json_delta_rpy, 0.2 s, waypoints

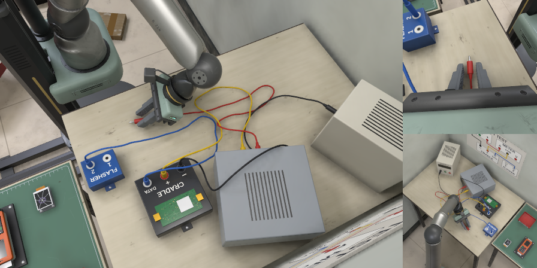R 118 -399 20, -69 16 -71, 24 97 -1, 23. Base. Camera 80 -816 757, 19 38 -90, 91 -42 1

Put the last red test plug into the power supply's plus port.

{"arm": {"position": {"x": -2.2, "y": 0.4, "z": -5.0}, "rotation": {"roll": 0.0, "pitch": -0.1, "yaw": 0.1}}}
